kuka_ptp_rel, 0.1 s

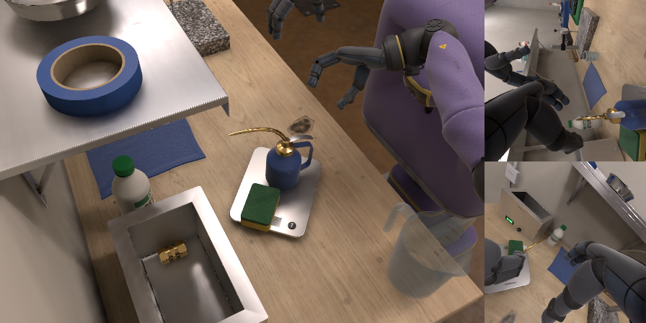R joints 121 47 -79 124 86 -97 76, 419 -177 339, 0 0 -100, 100 0 0, 83, tips 17 -11 104, 26 92 107, 7 92 107. L joints 101 11 -85 128 33 -90 35, 415 -54 262, 74 15 -65, -36 92 -19, 54, tips 17 -5 105, 26 -75 107, 7 -75 107. Torso joints 373. Camera 829 432 824, -26 -56 -78, -90 44 -1

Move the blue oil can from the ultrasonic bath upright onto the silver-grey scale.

END
